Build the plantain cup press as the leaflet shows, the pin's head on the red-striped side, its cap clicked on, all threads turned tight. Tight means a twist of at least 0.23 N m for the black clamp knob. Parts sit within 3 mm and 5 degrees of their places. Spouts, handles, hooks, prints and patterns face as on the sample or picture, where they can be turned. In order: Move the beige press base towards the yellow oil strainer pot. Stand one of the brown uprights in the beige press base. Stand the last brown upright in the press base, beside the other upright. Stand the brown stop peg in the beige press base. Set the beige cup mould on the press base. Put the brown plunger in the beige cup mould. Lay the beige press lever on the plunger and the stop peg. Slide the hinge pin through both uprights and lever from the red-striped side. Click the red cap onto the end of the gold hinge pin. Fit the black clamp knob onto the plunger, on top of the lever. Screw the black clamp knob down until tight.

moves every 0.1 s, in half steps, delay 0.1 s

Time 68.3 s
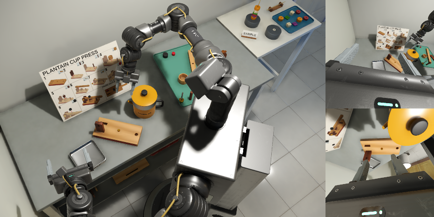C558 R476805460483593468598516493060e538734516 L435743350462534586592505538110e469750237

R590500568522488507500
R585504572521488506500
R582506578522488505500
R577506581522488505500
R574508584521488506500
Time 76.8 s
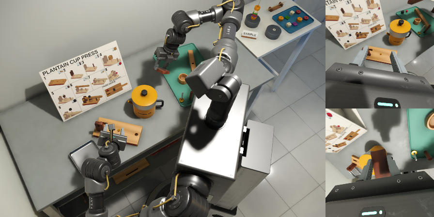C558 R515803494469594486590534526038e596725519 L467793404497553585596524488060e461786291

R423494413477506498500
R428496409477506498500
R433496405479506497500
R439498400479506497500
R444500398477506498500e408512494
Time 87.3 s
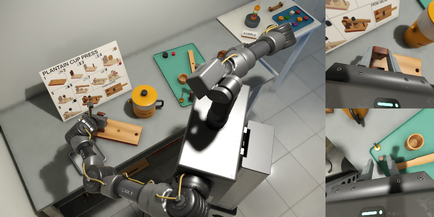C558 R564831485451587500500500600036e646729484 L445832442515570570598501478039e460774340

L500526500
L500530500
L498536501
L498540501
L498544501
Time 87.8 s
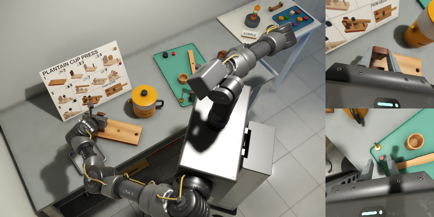C558 R565831485451587500500500600036e646729484 L445832442515569571597502478039e461774340

L494506505499500498500
L495506504497500497500
hold
hold
hold
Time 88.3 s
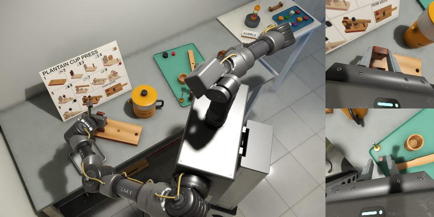C558 R564831486452587500500500600036e646729484 L444832443516570570597500477039e460774340

hold
L502504499496500498500
R498502501 L503500497
L503498497
L503494497
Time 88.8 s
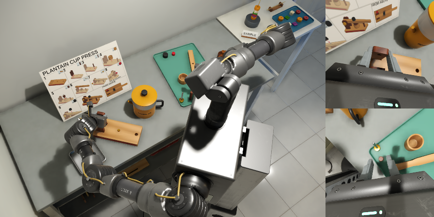C558 R564831486452588500500500600036e646729484 L444832443516570569598500478039e460774340

hold
hold
hold
hold
L500502500
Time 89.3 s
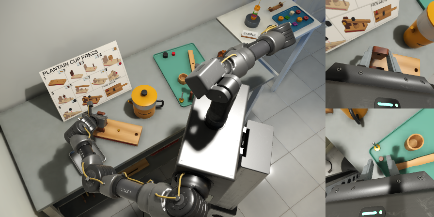C558 R564831486452587500500500600036e646729484 L445831443516571569597500478039e460773340

L498504501
L500506500
L500508500
L500512500
L500516500
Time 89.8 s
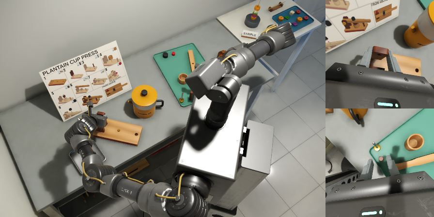C558 R564831486451587500500500600036e646729484 L444832443516570569597500478039e460773340

L500520500
L500526500
L498530501
L498536501
L498540501
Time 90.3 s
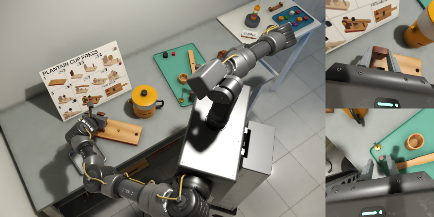C558 R565831485451587500500500600036e646729484 L445832442515570570597501478039e460773340

L498544501
L494506505499500498500
L495506504
hold
hold
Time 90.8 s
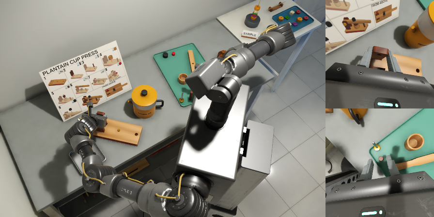C558 R564831486452587500500500600036e646729484 L444832443516570570597500477039e460774340

hold
hold
L502504499497500497500
L502500499
L502498499
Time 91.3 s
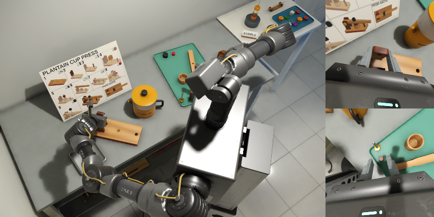C558 R564831486452587500500500600036e646729484 L444832443516570570597501478039e460773340

L503496497
hold
hold
hold
hold
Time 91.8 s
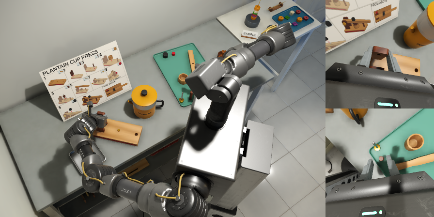C558 R564831486452587500500500600036e646729484 L444831443516570569597500478039e460773340

hold
L502500499
hold
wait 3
L503502500
hold
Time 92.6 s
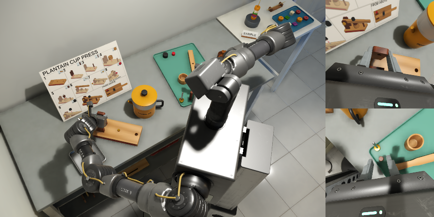C558 R564831486452587500500500600036e646729484 L445831443516570569597500478039e460773340

L503504500
L500506500
L500510500
L500512500
L500518500
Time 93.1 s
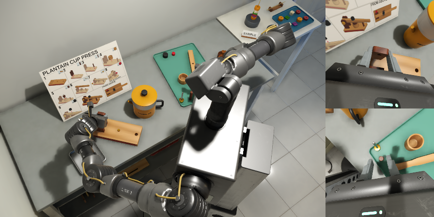C558 R564831485451587500500500600036e646729484 L445832443516570570597500478039e460773340

L500522500
L500518500
L500522500
L501524502
L501526502
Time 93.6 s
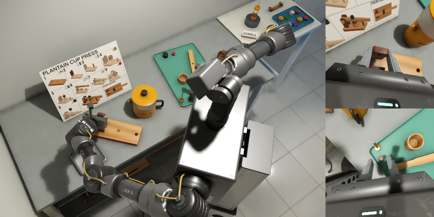C558 R565831485451587500500500600036e646729484 L445834442516569570597500478039e461774340

L501528502
L501528502
L501528502
L501526502
L501526502
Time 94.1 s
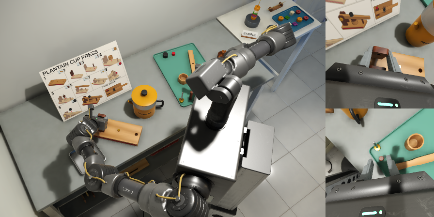C558 R564831485451587500500500600036e646729484 L445837442516570570597500478039e461774341

L501526502
hold
hold
L501530502
L501532502
L501536502
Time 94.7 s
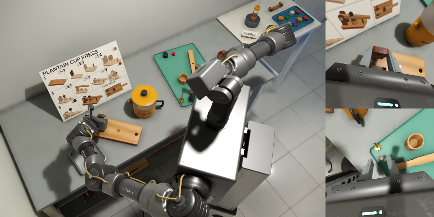C558 R565831485451587500500500600036e646729484 L445837442516570570597500478039e462774342

L501538502
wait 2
L501540502
L501542502
L501544502
L501546502
hold
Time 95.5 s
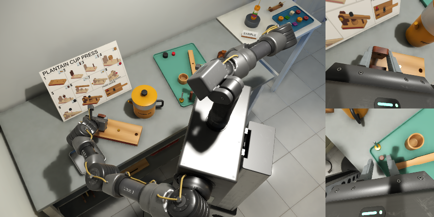C558 R565831485451587500500500600036e646729484 L445837442516569570597500478039e462774342

hold
R491510505 L501536502
R490520506 L501524502
R485534507e494536502 L501512502
R485544504e509572474 L501502502
R486546502e521596448 L501500502
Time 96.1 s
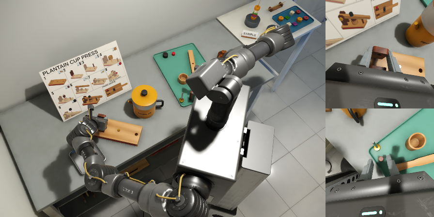C558 R564835486452587500500500600036e645733485 L445837442516570570597500478039e461775341

R489542499e518606435
R493536498e509586445 L500500500
R493530498e500566460
R494524500e496546474
R497516500e497528484
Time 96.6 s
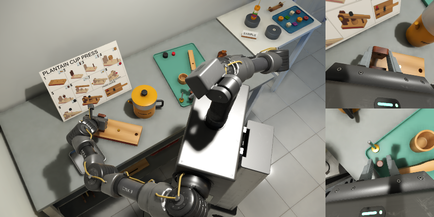C558 R561845486451587500500500600036e649756472 L445837443516570569597500478039e461774341

Re499510493
hold
R500500500
R500500500500500500464 L500500500500500500515
hold
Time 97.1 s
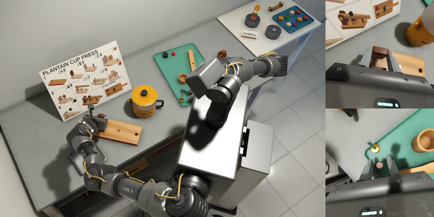C558 R560847486452587500500500600036e648759469 L445837443516570569597500478039e461774341

hold
hold
hold
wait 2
L500498497
R500498500 L500492497
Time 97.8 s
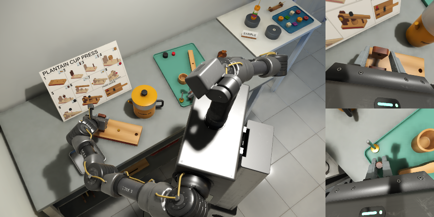C558 R560847486452587500500500600014e648759469 L445837443516570569597500478054e461774341

R500490500 L500484494
R500480500 L498476491
R500472497 L497468490
R502470499 L495464488
R500476500 L498464488
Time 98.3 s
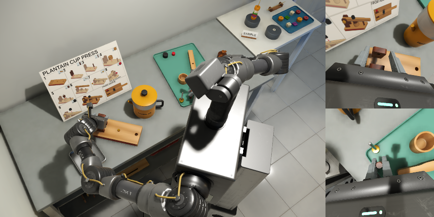C558 R560842486452587500500500600014e649756470 L444831441516570569597500478054e459773338

R500484500 L500466487
R499492498 L498468488
L498472491
L498478494
L499488496
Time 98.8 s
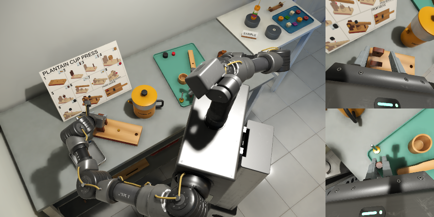C558 R560839486452587500500500600014e649753472 L444823438516570569597500478054e456771334

L500494497
Le504506502
hold
hold
hold
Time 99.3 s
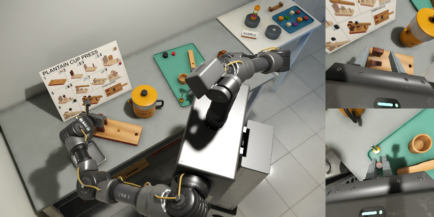C558 R560839486452587500500500600014e649753472 L444822438516570569597500478054e456772333

R500492500 L499494498
R500482500 L498486494500498500500
R497466500 L497470484501496502500
R494448502 L497458471501492502500
R490428513e498446528 L491448452501488502500
R485416526e490436537 L487446432501484502500
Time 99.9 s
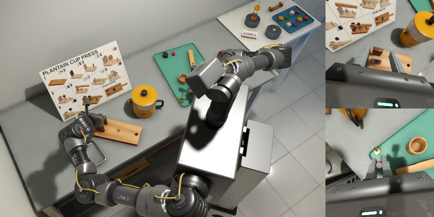C558 R560833486452587500500500600014e650748474 L443816435513570570598501481054e455772329

R477416544500502500500e482434547 L484452416501482502500
R470420560e473440552 L483462409501480502500
R457430570500504500500 L482472402503480503500
R446440575 L481476398504480502500
R429452565500504500500 L481484398506480500500
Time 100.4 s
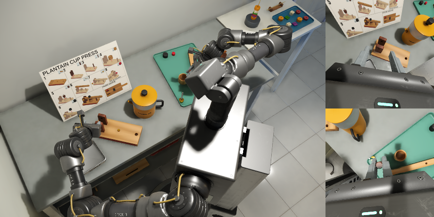C558 R553812498452588500501500600014e644732486 L439805414500569572600503497054e452774306

R415460551e429490574 L481488398506480500500
R402466530502504499500e416496577 L483492396507480502500
R393472513e407498576 L482494395507480502500
R390480494501504502500 L482498395507480502500
R391484483501504502500 L480498396507482502500
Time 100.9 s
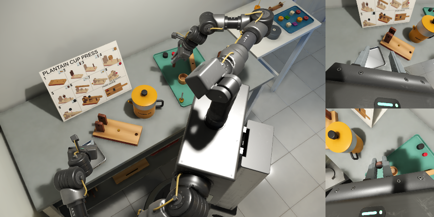C558 R531802510452588502504500600015e624728505 L435801387485565574599504516054e457777278

R390488470 L480498393508482501500
R393490460500502500500 L482500395510480502500
R397494453500502500500 L483502396511480501500
R401496445500502500500 L483502396511482501500
R404498437500502500500 L481504398511482501500
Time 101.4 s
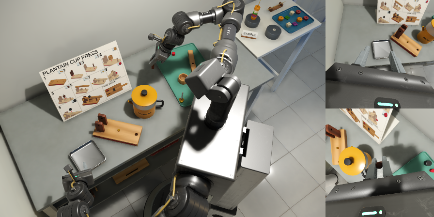C558 R503799502452588503507500600015e594727519 L430801360471559575594504533054e471776251

R409500430500504500500e356488512 L482504405513482502500
R417502424e357488501 L487504419510484502500e565482437
R423502419 L490504435508488501500
R431508412500502500500 L493504458506492500500
R437510407 L493502477504496502500
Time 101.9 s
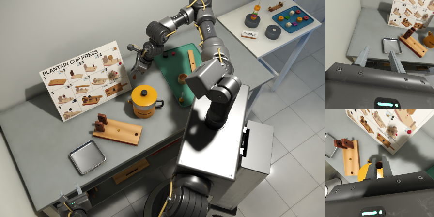C558 R480800483452588504509500600015e557725522 L426802337460552576589501546054e488771232

R444512400500502500500 L498500491
R454514400500504500500e360496443
R469520395e365494431
R484524395e368478418
R508532396500502500500e372472402
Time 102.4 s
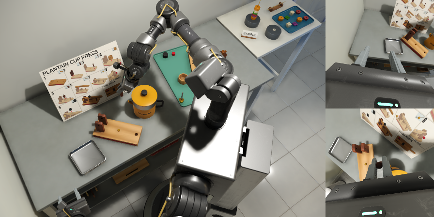C558 R467803458452588506512500599015e521725509 L425802334458550576588501548054e491769230

R528536406500504500500e380476390
R549544419500504500500e391484378
R563554428500504500500e397494357
R567566446e407518351
R563576457e425548353
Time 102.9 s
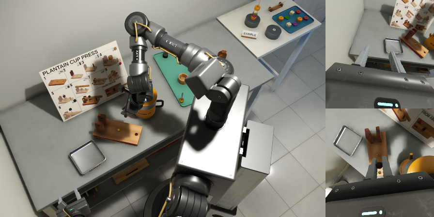C558 R475814435452587507514500599015e490720479 L426802334458550576588501548054e491769230

R549582469499502498500e453568383
R534582479e476582423 Le501498502
R519572489500502500500e499578474
R509556495e512560505
R504542499e516544518
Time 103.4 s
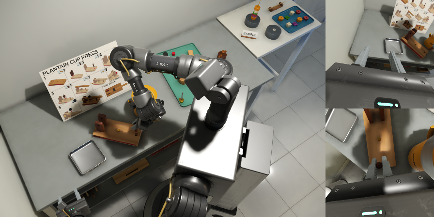C558 R486833427452587507515500599015e479736454 L425802334458550576588501548054e491769230

R502520499
R500508497
hold
R500500500
hold
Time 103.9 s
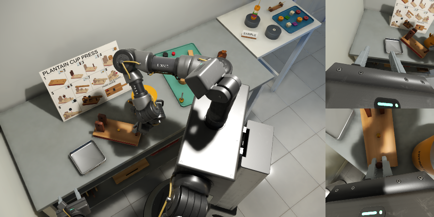C558 R486840426452587507515500599015e481743457 L426802334458550576588501548054e491769230

hold
hold
R500502500
R498506501
R498510501
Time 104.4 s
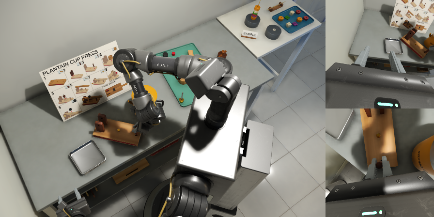C558 R486840427452587507515500599015e481743457 L426802334458550576588501548054e491769230

R498510501
R500510503e512518521
R500510500e515524527
R500512500e516524525
R501512502e514520520
